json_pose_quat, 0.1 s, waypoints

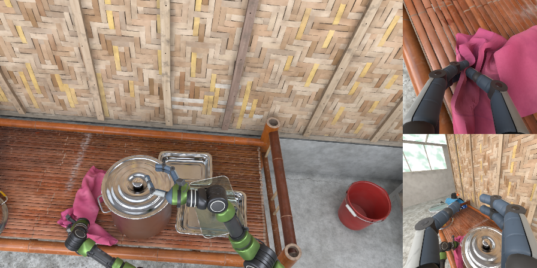R 450 495 693, 59 81 4, 81 -59 0, 35, tips 0 -27 146, 12 26 147, -12 26 146. L 499 926 30, 32 53 -79, 86 -51 0, 0, tips 0 -1 144, 12 -10 149, -12 -19 144. Camera -176 384 1783, 60 -3 -80, 4 -100 7
{"right": {"position": [0.450, 0.495, 0.693], "rotation": [0.327, -0.619, -0.312, -0.642], "gripper": 0.035, "thumb": [0.000, -0.027, 0.146], "index": [0.012, 0.026, 0.147], "middle": [-0.012, 0.026, 0.146]}, "left": {"position": [0.499, 0.926, 0.030], "rotation": [0.160, -0.822, -0.467, -0.285], "gripper": 0.000, "thumb": [0.000, -0.001, 0.144], "index": [0.012, -0.010, 0.149], "middle": [-0.012, -0.019, 0.144]}}

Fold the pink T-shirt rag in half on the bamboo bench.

{"right": {"rotation": [0.330, -0.619, -0.316, -0.638], "index": [0.012, 0.027, 0.147], "middle": [-0.012, 0.026, 0.147]}, "left": {"position": [0.499, 0.935, 0.051], "rotation": [0.177, -0.811, -0.465, -0.307], "thumb": [0.000, -0.011, 0.138], "index": [0.012, 0.010, 0.141], "middle": [-0.012, -0.018, 0.144]}}
